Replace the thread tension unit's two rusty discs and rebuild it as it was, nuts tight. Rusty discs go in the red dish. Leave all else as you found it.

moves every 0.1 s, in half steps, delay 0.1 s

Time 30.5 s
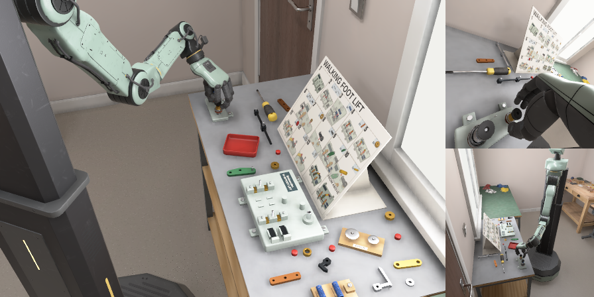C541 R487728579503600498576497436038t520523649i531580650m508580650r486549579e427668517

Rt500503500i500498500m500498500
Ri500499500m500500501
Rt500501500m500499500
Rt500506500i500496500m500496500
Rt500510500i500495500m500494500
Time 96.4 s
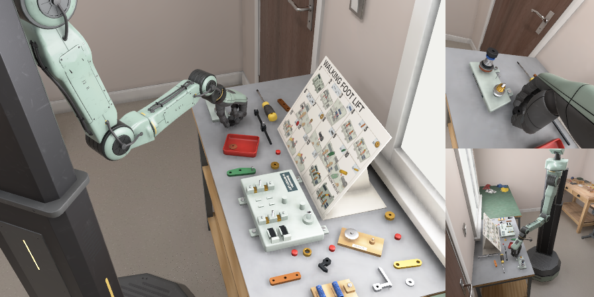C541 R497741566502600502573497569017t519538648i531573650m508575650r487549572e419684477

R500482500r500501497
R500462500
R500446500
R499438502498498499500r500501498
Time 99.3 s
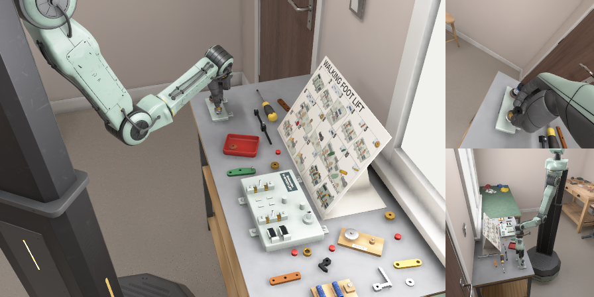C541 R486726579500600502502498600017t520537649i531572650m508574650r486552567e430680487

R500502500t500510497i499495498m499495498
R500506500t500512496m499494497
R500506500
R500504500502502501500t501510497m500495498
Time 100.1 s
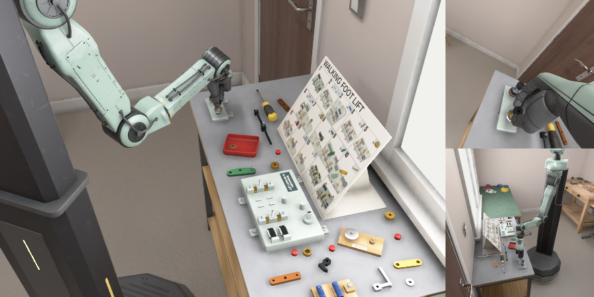C541 R486727579500600503519498598016t519538649i530572649m508574650r486552568e427681485

R499498502501558498500
R501498503501558498500t502512497m500494498
R501498503501558498500
R501498503500558500500
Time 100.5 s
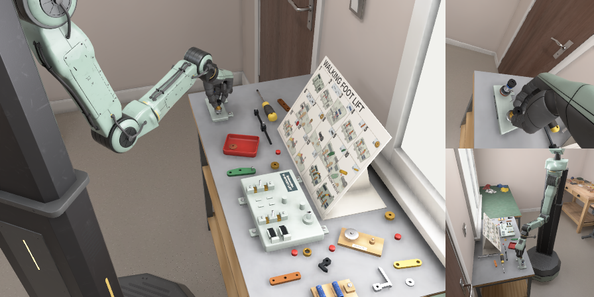C541 R486727579501600502559497581016t519537649i530572649m508574650r486552568e420683483

R501498503500558500500
R501498503500558500500
R499498502499558497500
R499500502498560499500
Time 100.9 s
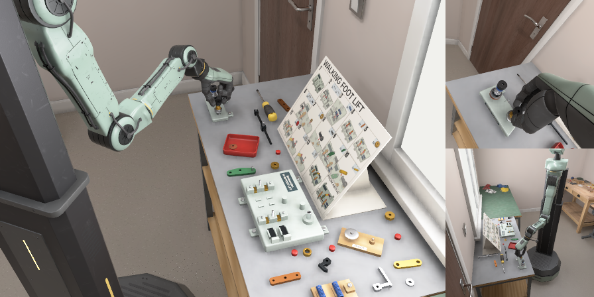C541 R486727579502600502588497548016t519538649i530572649m508574650r486552568e419682486

R499500502500558500500t501508498i500497499m500496498
R500500500500544500500t500502500i500499500m500499500
R500500500498528499500t500499500i500501500m500500499
Rt501499500m500501500
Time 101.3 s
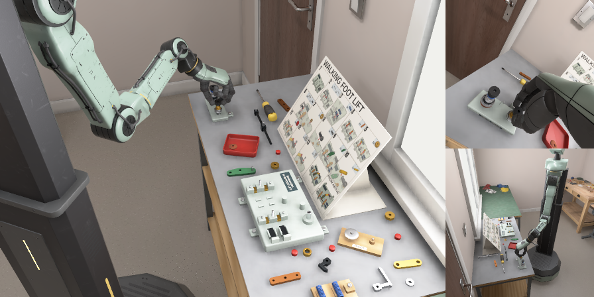C541 R486727579503600501599497516018t518536649i531572650m508575650r486552568e419681492

R500502500t501499500i500501500
R502502501t501499500i500501500m500501500
R504502500t500496500i500504500m500504500
R510502502t500492500i500509500m500507500r500498504
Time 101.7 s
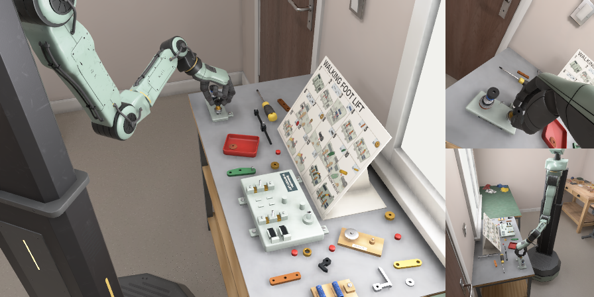C541 R487728579503600501599497515022t519534649i531574650m508577650r486552568e420680493

R514500501t501489499i500512500m500510500r500499506
R514500501t501486499i500512500m500511500r501499506
R514502501t501486499i500512500m500511500r501499507
R514502501t500492500i500510500m500510500r501499506
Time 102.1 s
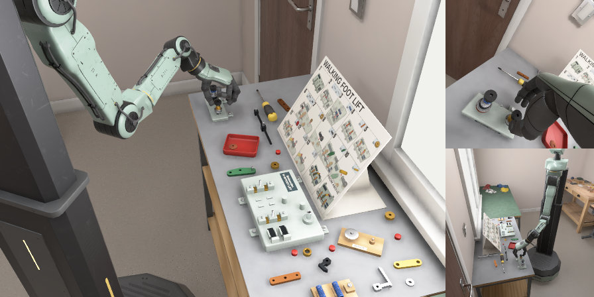C541 R490728580503600501599497515051t520519648i531589650m508590650r487550575e421680494

R513500501m500506500r500499505
R508500501t500500501
R504500501
Rt500502500
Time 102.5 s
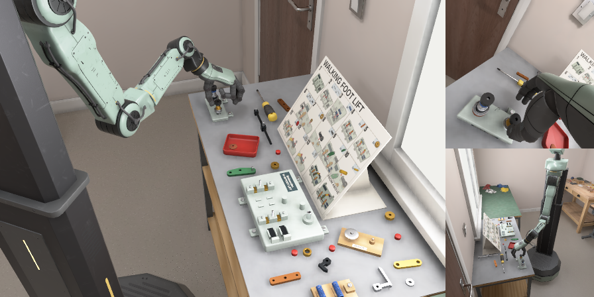C541 R492728580503600501599497515062t519514649i531595650m508596650r487549580e422680494

Rt500503500
hold
Rt500503500
R503500503t500504500
R510500513
R518498520
R522498520t502507500
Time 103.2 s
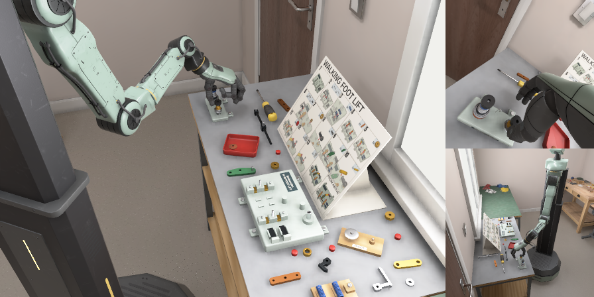C541 R493728582503600500599497515066t518510649i531595650m508596650r487549580e423679497

R525500514
R526500504t500512499
R527500491t498513499
R523500481500500500500t495511499
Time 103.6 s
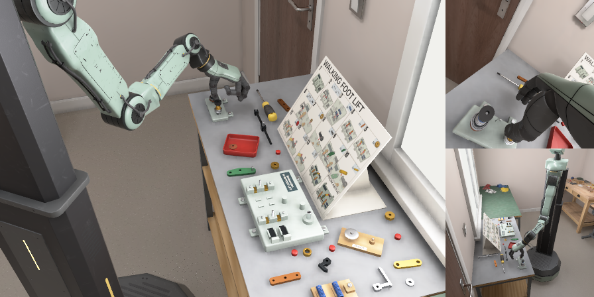C541 R498728584503600501599497515058t526518649i531595650m508596650r487549580e426677499

R512502475t492506499
R502502473t492500500
R493504474t493496500
R483504478t495493501
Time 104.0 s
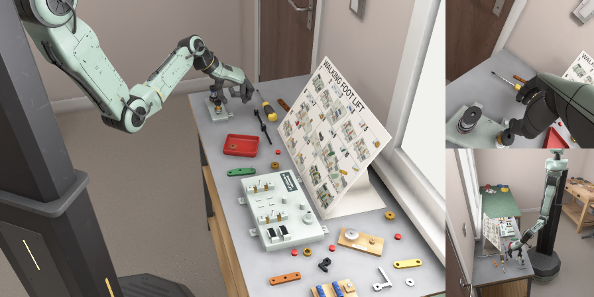C541 R500728579503600501599497515049t518528648i531595650m508596650r487549580e425679496

R477504487t497490501
R475502497t500489501
R476504508t502488501
R480502518t504489501
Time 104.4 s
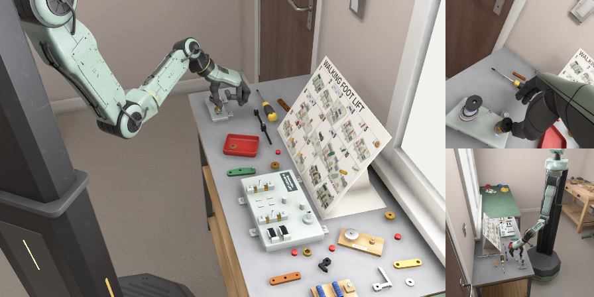C541 R495728577503600501599497515057t512519648i531595650m508596650r487549580e423680493

R486500525t507492501
R493500528t509496500
R502500527t510501500
R513500522t509505500
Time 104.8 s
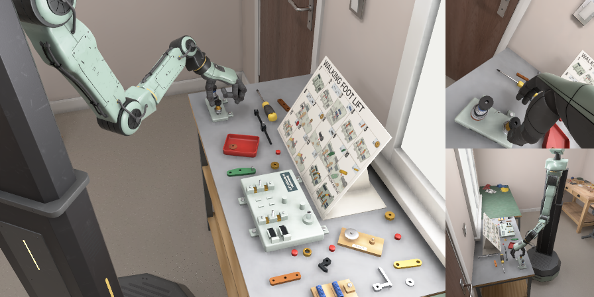C541 R493728582503600500599497515069t518507648i531595650m508596650r487549580e423679497

R520500514t506508500
R523500503t502509500
R523500492t499509500
R519500484t496508500
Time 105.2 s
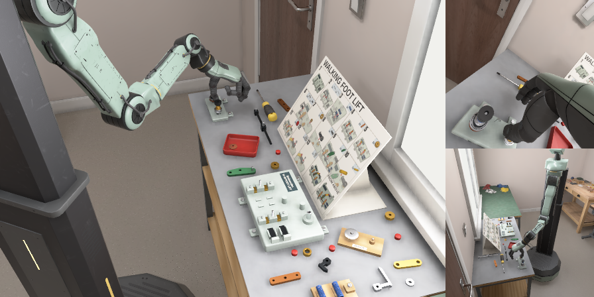C541 R498728584503600501599497515061t527515648i531595650m508596650r487549580e426677499

R511502477t494505500
R505502472t490504500
R495502470t487500500
R484504474t488495500
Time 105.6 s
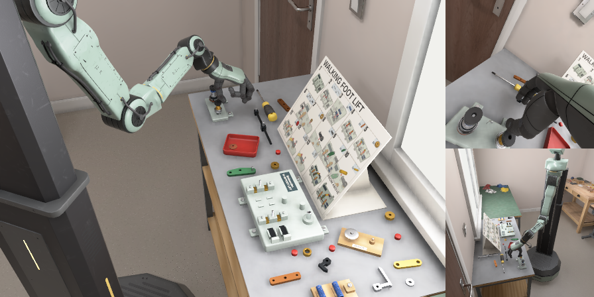C541 R500728580503600501599497514049t523527648i531595650m508596650r487549580e425678496

R474506483t490491501
R471504497t495488501
R474504507t499488501
R480502518t503491500
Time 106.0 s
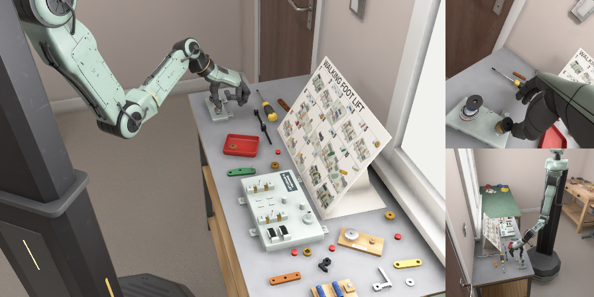C541 R495728578503600501599497515059t511517648i531595650m508596650r487549580e423680493

R489500523t506495500
R496500526t508497500
R502500527t510501501
R511500521t510506501
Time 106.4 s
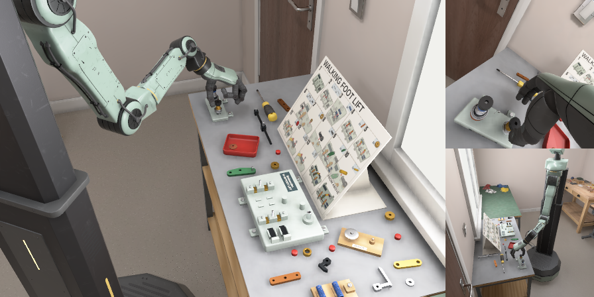C541 R493729582503600500599497515069t515507648i531595650m508596650r487549580e423679497

R518500514t508509501
R525498503t504511500
R524500492t501512500
R521500485t497512500
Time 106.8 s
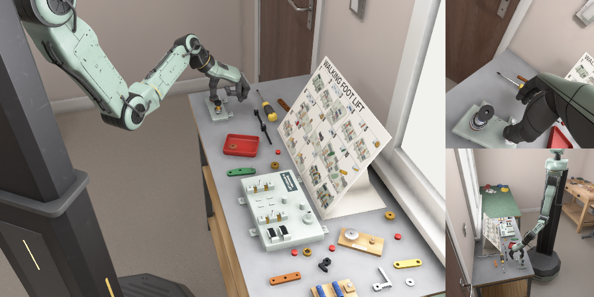C541 R498728584503600501599497515064t528513649i531595650m508596650r487549580e426677499

R513500477t493510500
R505502472t490506499
R495504470t489500499
R484506476t490495500
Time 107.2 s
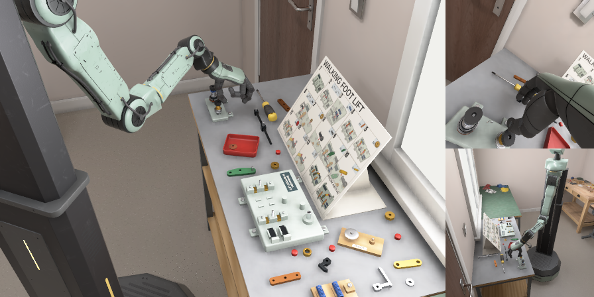C541 R500728579503600501599497514048t522528648i531595650m508596650r487549580e425679496

R475504486t493490500
R474504496t496488501
R472504506t500486501
R473504515t503487501
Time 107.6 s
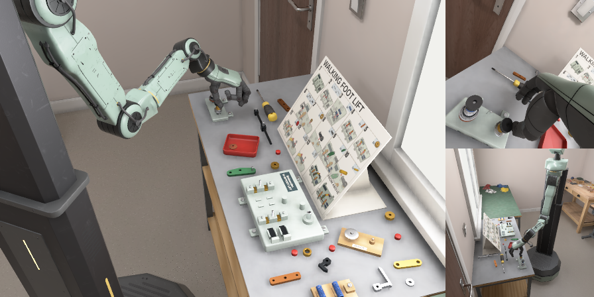C541 R495728578503600501599497515056t512520648i531595650m508596650r487549580e423680493

R476502518t506490501
R486500514t508495501
R495500507t506501501
Rt502505500
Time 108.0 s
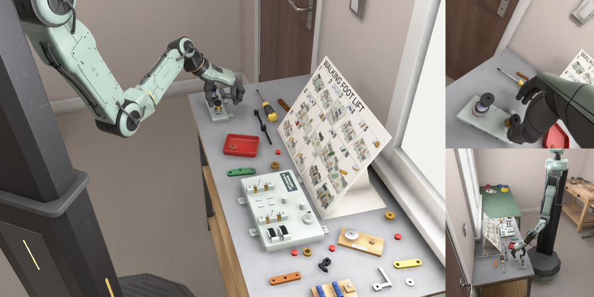C541 R492729580503600501599497515065t519511649i531595650m508596650r487549580e422680495

R501500498
R502500501t500504500
R510500513t500504500
R518500520t500505500
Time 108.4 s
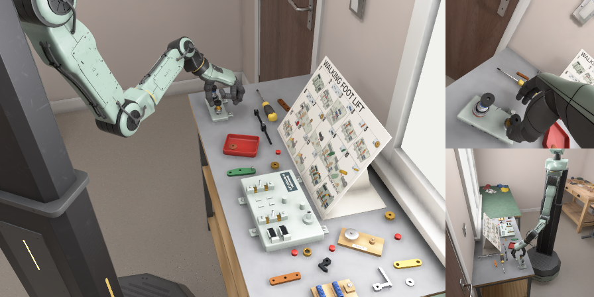C541 R492729581503600500599497515065t519512649i531595650m508596650r487549580e423679496

R522498520t501507500
R523498513t500510500
R525498503t499512499
R525500491t497513499
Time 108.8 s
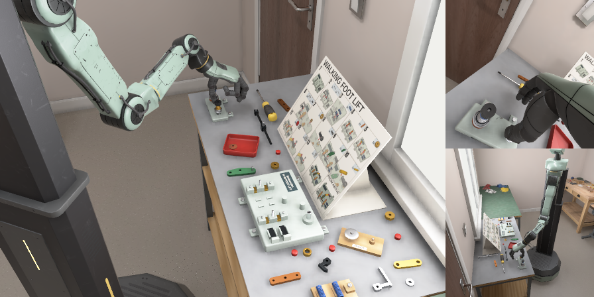C541 R496729585503600501599497515063t524514649i531595650m508596650r487549580e425677499

R520500482t494510499
R514502475t492507499
R505502472t489502499
R494502472t491497500
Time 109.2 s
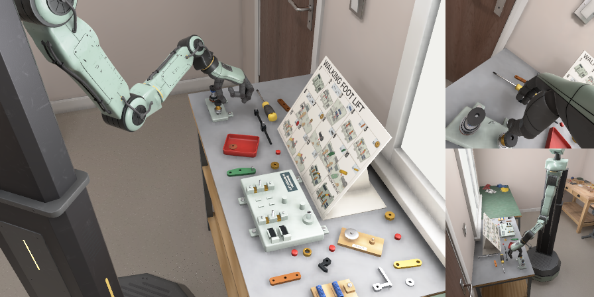C541 R500728581503600501599497514049t521527648i531595650m508596650r487549580e426678497

R483504478t494493500
R477504487t497490501
R477502499t500490501
R477502508t503489501
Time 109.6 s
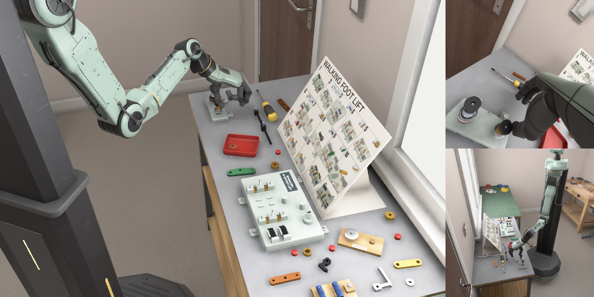C541 R496729577503600501599497515054t513522648i531595650m508596650r487549580e423680493

R481502516t505491501
R485500522t508493501
R493498528t510497501
R503500529t510501501
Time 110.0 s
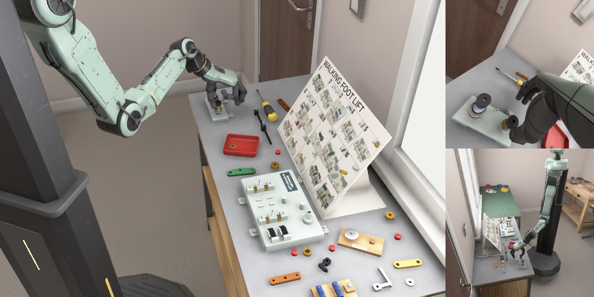C541 R493729581503600500599497515067t515509648i531595650m508596650r487549580e423679496

R513500527t508505501
R521498517t505508500
R526498504t502508500
R526500493t500508500
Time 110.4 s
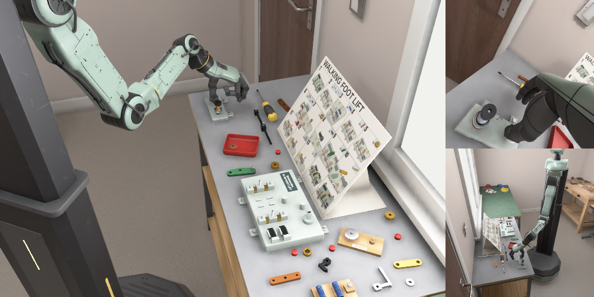C541 R497729585503600500599497515063t526513649i531595650m508596650r487549580e426677500

R524500484t497507500
R517502474t494504500
R504502467t492501499
R491502468t491498499
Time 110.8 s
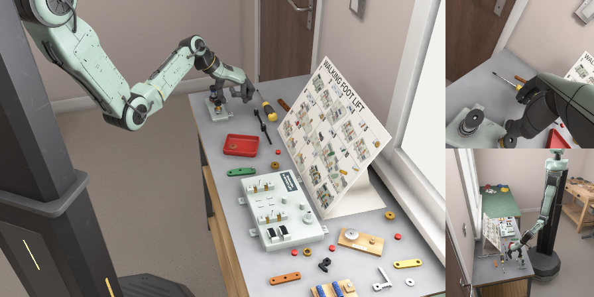C541 R501729581503600501599497514053t525524649i531595650m508596650r487549580e426678497

R481504473t492494500
R472504485t494491500
R467502496t497490501
R469502507t501490501
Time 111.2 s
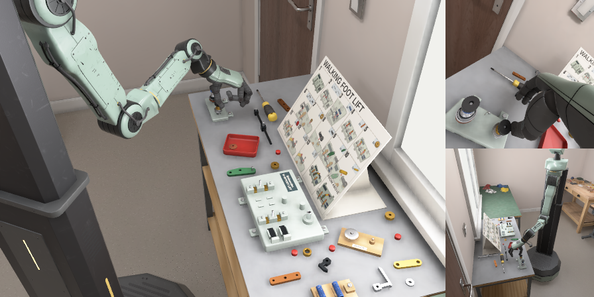C541 R496729577503600501599497515057t514519648i531595650m508596650r487549580e423680493

R475500520t503493501
R483500526t504496500
R495500528t505499500
R506500528t504502500
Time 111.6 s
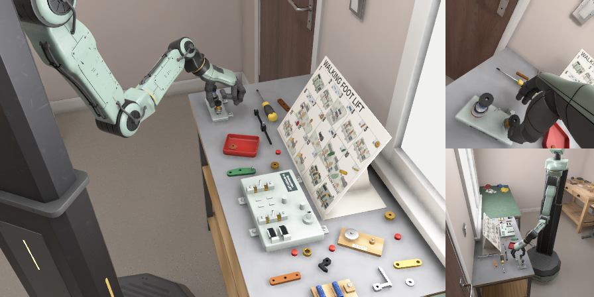C541 R492729581503600501599497515066t517511649i531595650m508596650r487549580e423679496

R517500522t504504500
R525500512t502505500
R530500501t501506500
R529498492t499507500
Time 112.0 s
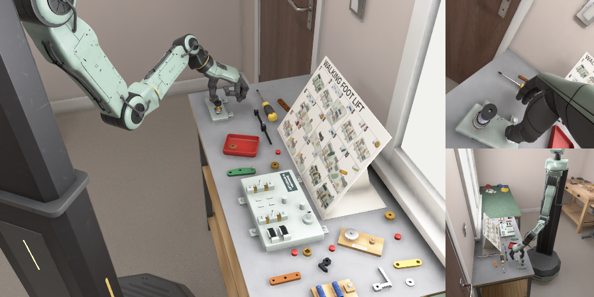C541 R497729585503600501599497515065t524511649i531595650m508596650r487549580e426677500

R524500482t497508500
R515502472t494506499
R503502465t492502499
R492502467t491498500
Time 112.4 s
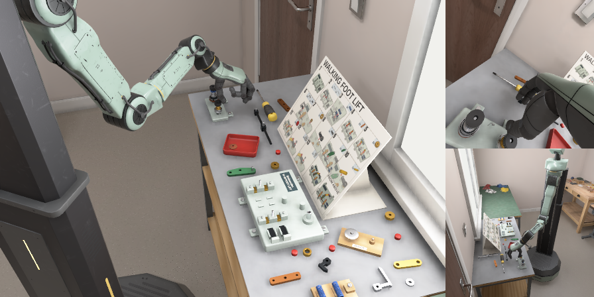C541 R501728581503600501599497514052t523524648i531595650m508596650r487549580e426678497

R479504472t492494500
R472502485t497493501
R469502496t499492501
R471502508t502493501
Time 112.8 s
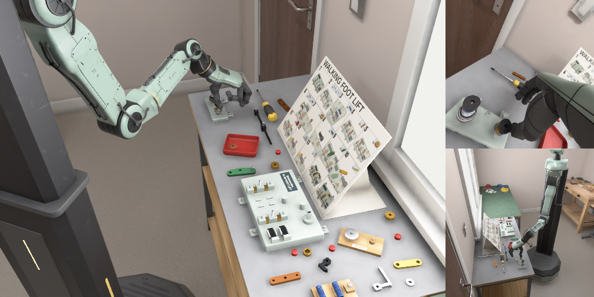C541 R496729577503600501599497515058t514519648i531595650m508596650r487549580e423680493

R476502518t504495500
R481502521t505498500
R490500515t506500500
Rt504502500
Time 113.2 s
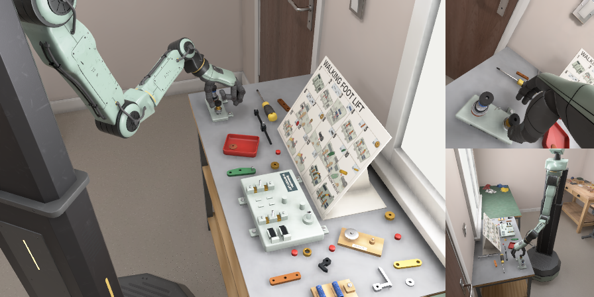C541 R492729580503600501599497515063t519513649i531595650m508596650r487549580e422680494

hold
Rt502503500
R501498498500498500500t500501500i500498500m500497500
R500498500500488500500t499501500i500495500m500494500
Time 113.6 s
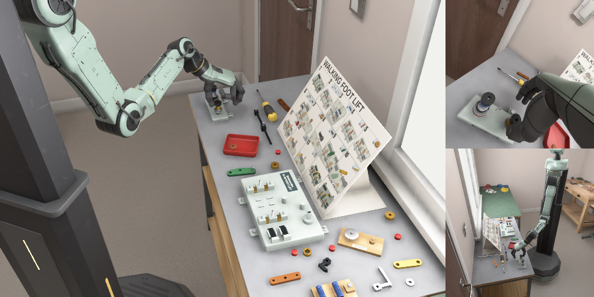C541 R492729580503600501599497516062t521514649i531595650m508595650r487549580e422680494

R497498503500474500500i500491500m500491500
R494498504500454500500i500489500m500490500
R490498504500440500500i500489500m500489500
R488498504502438501500t500507500i500501500m500499499
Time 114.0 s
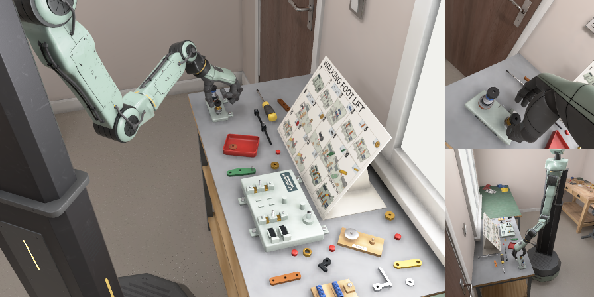C541 R490729581503600501589497546050t520514649i531583650m508583650r487549580e421681489

R487500501502440501500t501516498i499498499m500497498r500500497
R487500499500442500500t500503500i500498500m500498500r500499500
R489500496500442500500t500502501i500497501r500500501
R491500494502442501500t499497501i500498501r500500502
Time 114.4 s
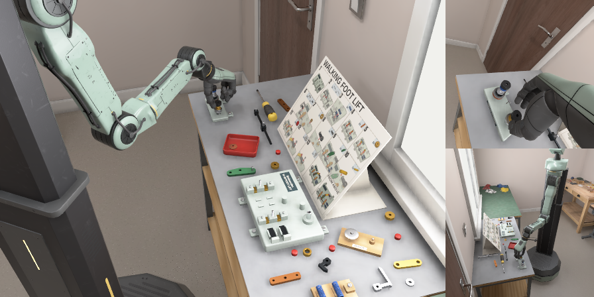C541 R488729581502600502560497580040t520521648i531581650m508580649r487548579e421682484

R494500493502444501500t500507500i500499500m500499500r500501500
R497500492499444502500t501517497i499494498m500494498r500500497
R498500495499440502500t500505500i500499500m500499500r500499500
R500498496502438501500t499503500r500499501
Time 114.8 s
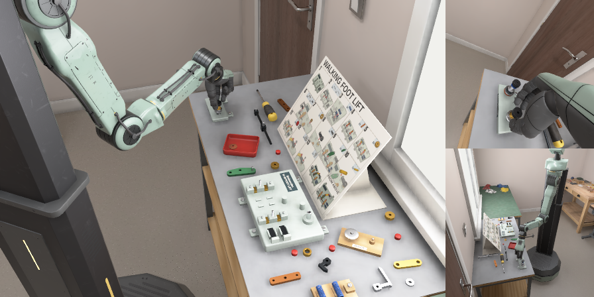C541 R486729580501600502520497598025t520533647i530577649m508576649r487548578e426681485

R499498497500434500500t499497501r500500502
R499500497499430502500t500508498i500497499m500497499r500501499
R500500500499426502500t500501500i501500500m500501500r500501500
R500500500497422501500i500499500m500501500
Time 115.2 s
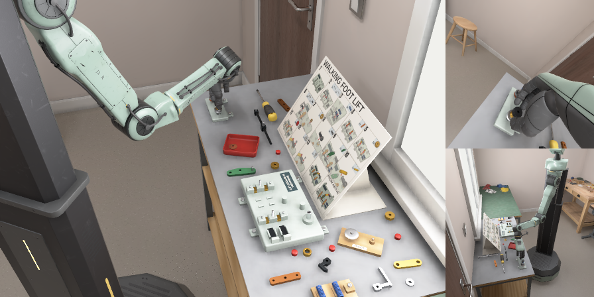C541 R486728579500600503469497595024t520534647i531577649m508577649r487549579e437676492

R500500500497426501500t500506499i500497499m500498499r500500499
R500502500499444502500t501515497i499493498m500493498r500500496
R500502500499466502500t500498501i500501501m500501501r500499500
Rt499496501i500500501m500500501r500499502
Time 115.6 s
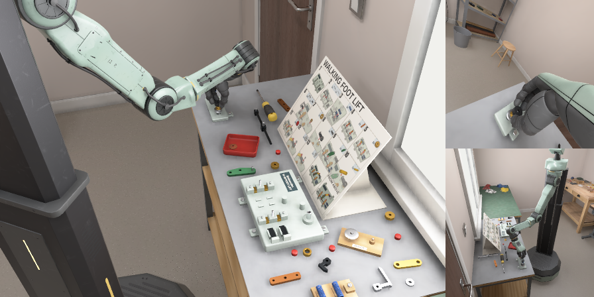C541 R486729579498600503432497573019t521536648i530575649m508575648r487549577e448669501

R497500501t499501500i500501501
Rt501513497i499495498m500494498r500501498
Rt502522494i499492497m499491497r500500496
Rt502521494i499492497m499492497
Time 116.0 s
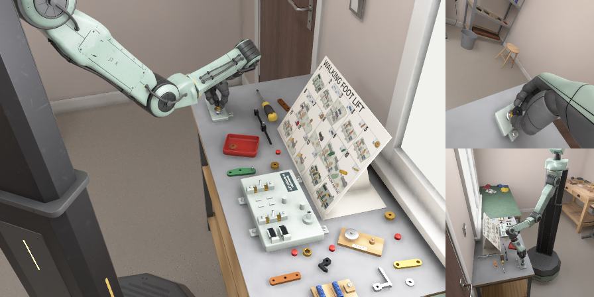C541 R486729579498600502431497573017t520537648i530573649m508573649r487549577e448669502

R498498499500502500500m500492497r500500497
R497498501500512500500i499493498m500492497r500500497
R497498501500528500500r500500497
R497496501500554500500t501519494r500501497
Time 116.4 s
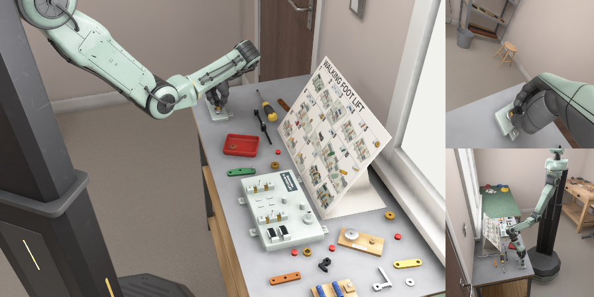C541 R486729579498600502439497579016t519538648i530572649m508572649r487548573e446671500

R497496501500574500500r500501497
R497496501500580500500
R499496502500578500500t504519494r500501497
R499498504503574499500
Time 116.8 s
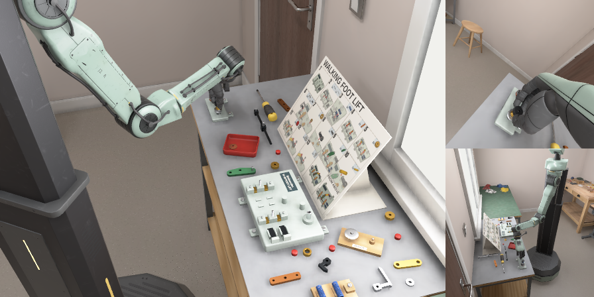C541 R486729579499600502491498600015t517538648i530572649m508573649r487549570e433679489

R501498503503568499500
R501496503501564498500t506519494r500502499
R503498503501562498500
R503498503501560498500
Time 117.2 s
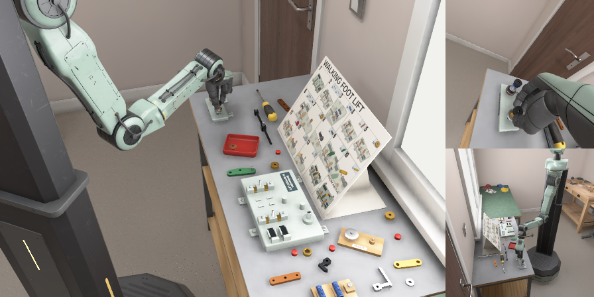C541 R486729579500600502538498592015t517538648i531572648m508572649r487552568e423682484

R504496501501558498500
R504496501501558498500t508519494
R504498501501558498500
R504498501500560500500
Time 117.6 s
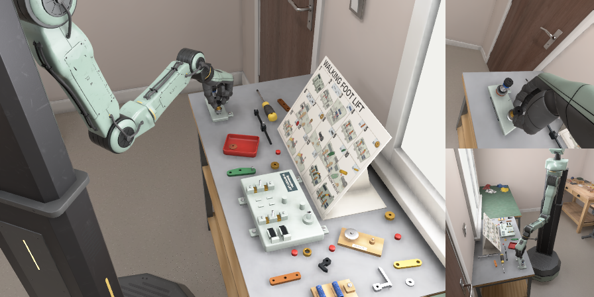C541 R486729579501600502573497568015t516538648i531572648m508573649r487552568e419683483

R504498501500558500500
R502500501499544497500t510519494
R501500503499526497500
R499500504500512500500
